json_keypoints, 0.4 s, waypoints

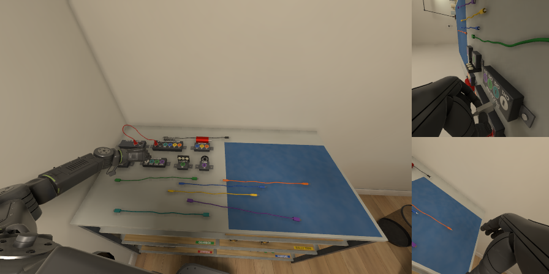R 344 -419 371, 0 0 -100, 100 1 0, 81, tips 13 -10 103, 18 89 104, 3 90 105, -11 90 102, -24 88 86. L 535 420 55, 74 9 -67, -13 99 0, 0, tips 15 -29 91, 16 -45 92, 6 -38 53, -8 -36 47, -18 -35 43. Base. Head 13 46. Camera 131 18 683, 68 15 -72, 22 -98 0
{"right": {"points": [343.3, -418.9, 491.1, 293.5, -419.2, 370.9, 394.1, -418.4, 371.3], "thumb": [12.5, -10.4, 103.3], "index": [17.7, 89.0, 104.3], "middle": [3.3, 89.6, 105.3], "ring": [-10.5, 89.9, 102.2], "little": [-23.7, 87.9, 85.7]}, "left": {"points": [446.2, 408.8, 135.2, 533.4, 429.8, 54.8, 535.9, 409.9, 54.8], "thumb": [15.4, -29.1, 90.5], "index": [15.6, -45.4, 91.7], "middle": [5.5, -38.1, 52.6], "ring": [-8.4, -36.2, 47.1], "little": [-18.5, -34.8, 43.1]}, "base": [0.0, 0.0, 0.000], "head": [0.220, 0.799]}

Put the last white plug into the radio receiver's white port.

{"right": {"points": [343.6, -418.9, 491.0, 293.9, -419.2, 370.8, 394.5, -418.4, 371.3], "thumb": [12.5, -10.3, 103.3], "index": [17.8, 89.0, 104.3], "ring": [-10.6, 89.9, 102.2]}, "left": {"points": [446.6, 408.7, 120.8, 534.1, 431.3, 41.1, 536.6, 411.4, 40.8], "thumb": [15.4, -34.2, 87.5], "index": [16.6, -41.4, 89.7], "ring": [-8.5, -36.3, 46.8], "little": [-18.0, -35.0, 43.6]}, "base": [0.1, 0.0, 0.000]}
